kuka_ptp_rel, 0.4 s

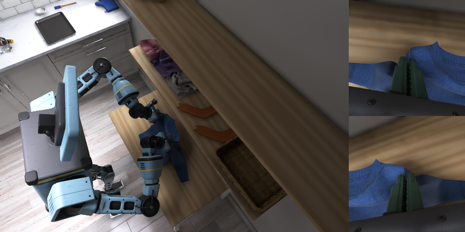R joints 73 25 -59 110 23 -94 61, 566 -104 1013, 69 0 -72, 0 -100 0, 3. L joints 119 26 -116 108 -133 65 -83, 572 99 1013, 70 -2 -72, -3 -100 0, 3. Torso joints 478. Base. Camera 365 -588 2236, 19 46 -87, 91 -40 -1

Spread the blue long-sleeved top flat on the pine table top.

R: PTP_REL {A1 2.50, A2 0.48, A3 2.27, A4 11.34, A5 1.00, A6 -9.83, A7 2.27}
R: GRIP(2.2)
L: PTP_REL {A1 6.50, A2 2.60, A3 2.63, A4 11.98, A5 1.11, A6 8.46, A7 5.12}
L: GRIP(1.8)
